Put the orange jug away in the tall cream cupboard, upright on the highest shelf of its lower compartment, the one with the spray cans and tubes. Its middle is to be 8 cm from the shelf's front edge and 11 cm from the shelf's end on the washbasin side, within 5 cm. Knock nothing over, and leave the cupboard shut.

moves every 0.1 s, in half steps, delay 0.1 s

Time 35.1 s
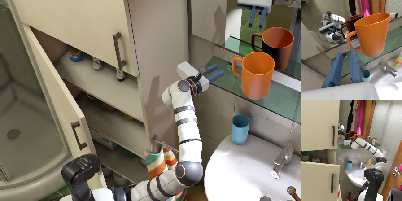C550 R534822547578516560561500421026e499829452

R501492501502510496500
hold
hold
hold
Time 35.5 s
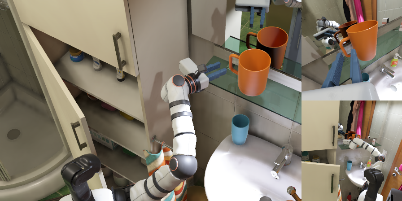C550 R536820547585512551552499414026e496826455

hold
hold
R494500508501498499500
R494500517503494497500
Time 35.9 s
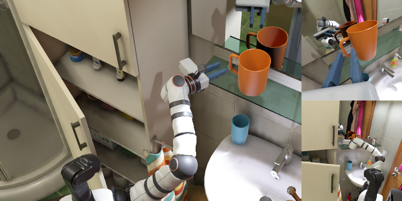C550 R536820548585512552552500415026e496826455

R500502533503492494500
R511502544504492493500
R524504540
R533504529
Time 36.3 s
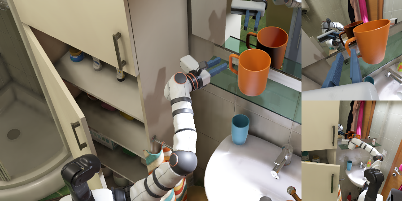C550 R538821555582508556556500417026e496826458

R533502521
R529500519
R522500518
R517500515501500499474
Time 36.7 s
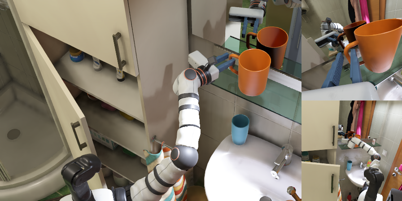C550 R545822560582507556556500417026e496827464

R505500511
R494498508
hold
hold
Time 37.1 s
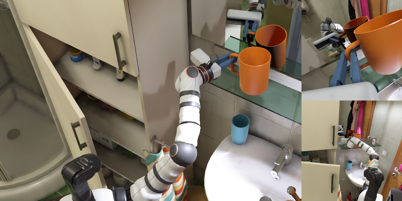C550 R546822563582507556556500417014e496827467

hold
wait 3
R497498497
hold
R497498497
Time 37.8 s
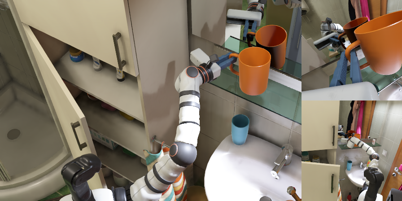C550 R546822563582507556556500417013e496827467

hold
hold
R499488499499500499500
R497478497
R495468489503496500500
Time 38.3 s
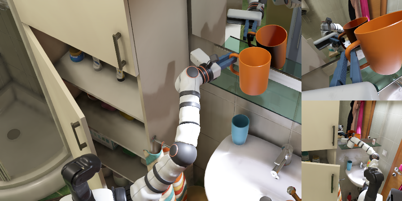C550 R547821563582507556556500417013e495827467

R491462479506490503500
R485464467508480506500
R477472458511472506500
R466476455511468503500
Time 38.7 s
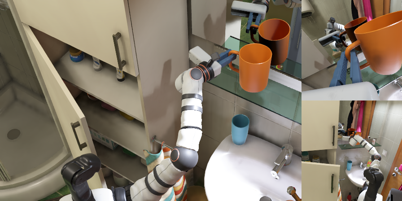C550 R545814559577507563563505422013e498828460

R455478458508466500500
R442482459506466500500
R433488458504464499500
R426490460504464499500
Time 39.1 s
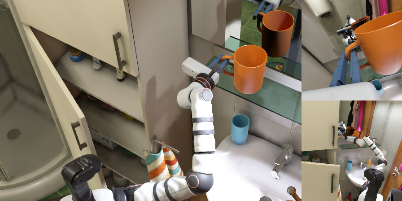C550 R537810550561503579579510439013e509840447

R423490462504464499500
R418492465506464497500
R413494469506464497500
R404508477501464499500
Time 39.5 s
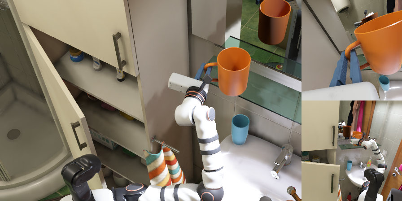C550 R519807539534499594594511467013e517857448

R394522487496464498500e510556581
R387528494492466500500e501530559
R386532492490468498500e498510527
R386534487489468497500e501486472
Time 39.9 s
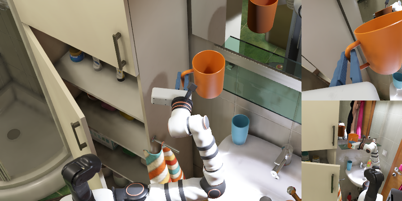C550 R498811535508500600599511492013e519868461

R387528483490466498500e499468441
R398506467496466501500
R409486454501464501500
R428482450504468502500
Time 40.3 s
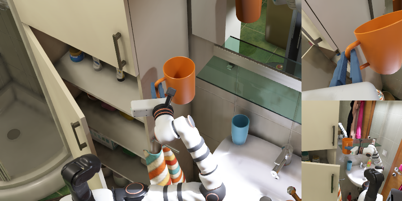C550 R475817530484506598598510516013e518862451

R448484453504474502500
R466490466503482500500
R478494480503490500500
R486498491
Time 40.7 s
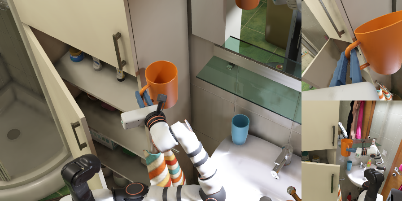C550 R463813520465503594593511535013e518863448

hold
R496498501
hold
hold
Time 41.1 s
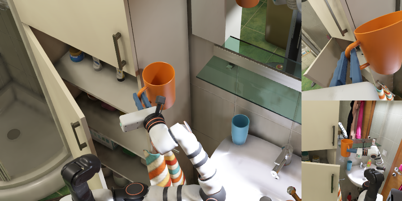C550 R462813519463502593593511536013e518863448

hold
hold
R494498503
hold
R494498503
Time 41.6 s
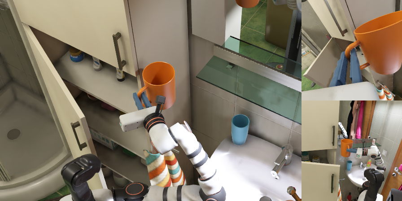C550 R462813519464502593593511536013e518863448

hold
hold
hold
R499498493501498499500
R500496483503496500500
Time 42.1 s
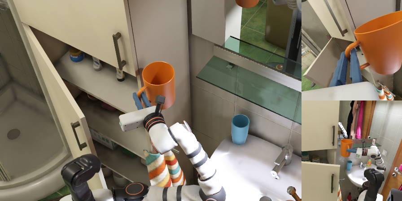C550 R462813519463502593593511536013e518863448

R501492469504494502500
R497492459504488502500
R480496453503480500500
R460500458500472497500
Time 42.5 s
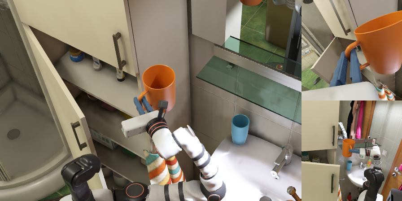C550 R463812512458499591590510542013e519869459

R447502467499468496500
R441504473497464497500
R437506480497464497500e494504522
R435506484499464499500e497504511
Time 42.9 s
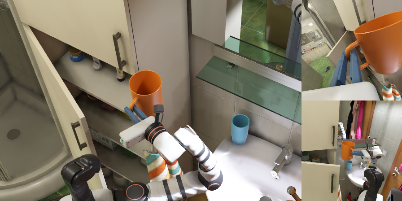C550 R453813504438501578578510562013e517870470

R437506485499464501500
R439506488501466501500e487512542
R451508492501474499500e485512542
R465510492501482499500e479508550
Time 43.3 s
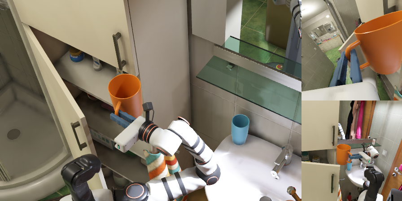C550 R440815501419501559559510580013e516872476

R476506492500490497500e470504561
R483502494e466496560
R489498497e478494535
Re493498510
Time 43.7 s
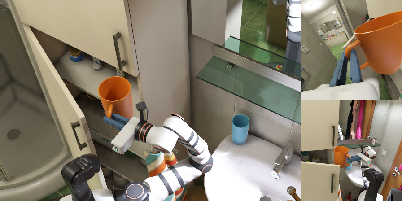C550 R435817499414502552552510585013e510872488

hold
hold
hold
R494498500
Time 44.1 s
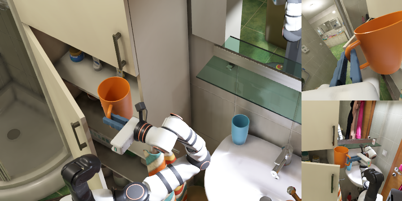C550 R435817499415502552552509585013e509872490

R493498501
R490500504501498499500
R481502509501494499500
R470504515500492500500
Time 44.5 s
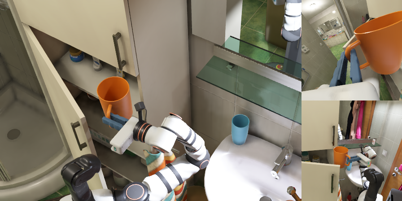C550 R434817500414503551551509585013e508872491

R454516527497494500500
R437534541497496500500
R438546548499498499500
R452550551497502497500
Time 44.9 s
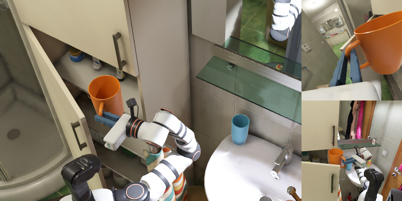C550 R425821506412503547547510587013e499876502

R469552551494508497500
R481552553494510497500
R494548561494512497500
R507542568493518498500
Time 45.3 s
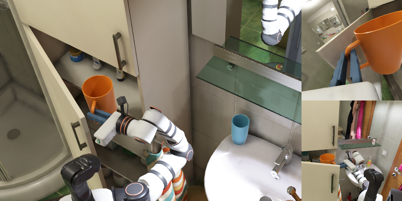C550 R417833518414506551551513585013e494886505

R518532574496522498500
R528522576501526499500
R526518577506528500500
R522518578507530499500
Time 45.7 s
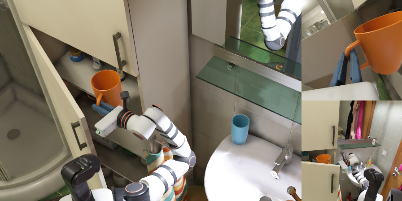C550 R421840534423508563564514576013e497892501

R515524577507532499500
R508532575508532500500
R504538571508532500500
R504544568504532499500
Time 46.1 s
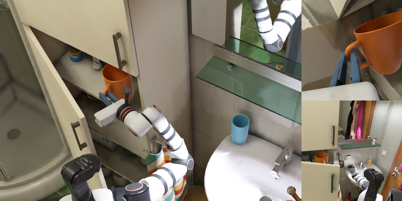C550 R425845549437505578578511562013e493899502

R508546564503532497500
R512548563503532497500
R518544557502530496500
R525536550500526497500
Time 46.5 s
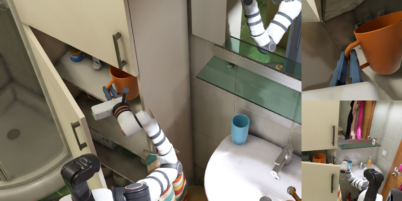C550 R426856567461502592592508539013e481911503

R526528539499520499500
R522524526499514499500
R512524513499508499500
R504520504
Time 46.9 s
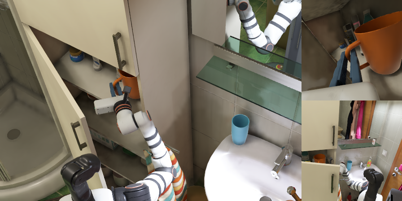C550 R432864576475503597597508524013e477916501

R499516499
R497514497499500499500
R497510497
hold
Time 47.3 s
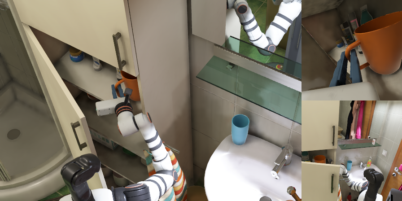C550 R432868577477504597597508523013e477918499

R499500499
hold
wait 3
R499498493
hold
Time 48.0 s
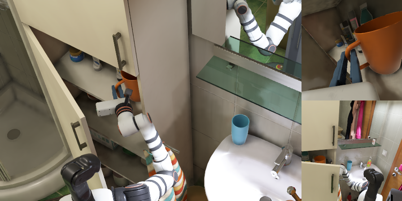C550 R433869577477505597597508523013e478919499

R499498496
hold
hold
R497498497500500500518
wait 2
